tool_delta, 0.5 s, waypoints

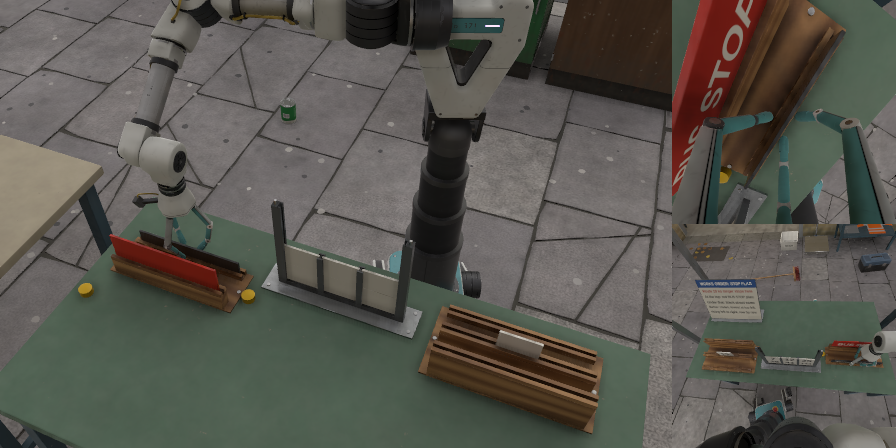R -361 1179 1025, 0 100 0, 39 0 92, 40, tips 0 -26 200, 23 13 200, -23 13 200. Base. Camera 1223, 0 73 68, 100 0 0

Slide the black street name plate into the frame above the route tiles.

R500500500500500500476t500517501i491494500m509495500 B500500500
